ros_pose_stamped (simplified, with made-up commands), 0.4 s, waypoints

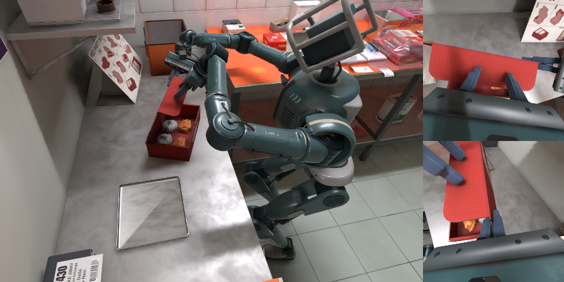R 588 -106 993, 25 73 -63, 94 -2 35, 3. L 528 -10 1033, 64 -5 -77, -7 -100 0, 56. Base. Camera 340 788 1588, 5 -70 -71, -99 -11 3
right_pose: {position: {x: 0.5881, y: -0.1056, z: 0.9934}, orientation: {x: -0.594, y: -0.680, z: -0.397, w: 0.163}}
right_gripper: {position: 0.0026}
left_pose: {position: {x: 0.5278, y: -0.0095, z: 1.0334}, orientation: {x: 0.939, y: -0.034, z: 0.342, w: 0.013}}
left_gripper: {position: 0.0557}
base: {forward: 0.0000, left: 0.0000, turn_left: 0.000}

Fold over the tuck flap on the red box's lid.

right_pose: {position: {x: 0.5891, y: -0.1059, z: 0.9943}, orientation: {x: -0.597, y: -0.679, z: -0.395, w: 0.166}}
right_gripper: {position: 0.0000}
left_pose: {position: {x: 0.5496, y: -0.0141, z: 0.9788}, orientation: {x: 0.941, y: -0.032, z: 0.335, w: 0.012}}
left_gripper: {position: 0.0554}
base: {forward: -0.0004, left: 0.0000, turn_left: 0.000}
